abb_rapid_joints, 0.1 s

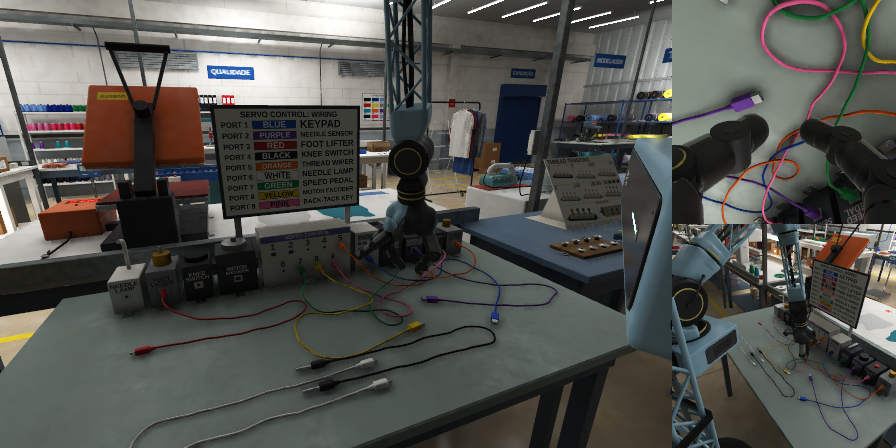R joints 12 49 -15 126 -37 -2 8, 525 -268 115, 6 -21 -98, 99 14 3, 23, tips 0 -24 176, 30 125 157, 0 22 178, -30 124 157. Torso joints 715. Camera 196 412 451, 61 -73 -30, -77 -64 -1
MoveAbsJ [11.8,49.1,-14.9,125.6,-37.2,-1.8,8.4], vmax, fine, tool0;
g_MoveTo 23.1;
Set_thumb [0.0,-24.0,175.6];
Set_index [30.3,124.8,156.9];
Set_middle [0.0,22.4,178.0];
Set_ring [-30.3,124.4,156.9];
Set_torso [714.6];

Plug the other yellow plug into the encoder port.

MoveAbsJ [9.6,48.9,-12.5,128.3,-28.1,0.7,16.9], vmax, fine, tool0;
g_MoveTo 23.8;
Set_thumb [0.0,-24.4,175.7];
Set_index [30.3,124.7,157.0];
Set_middle [0.0,22.2,178.1];
Set_ring [-30.3,124.2,157.5];
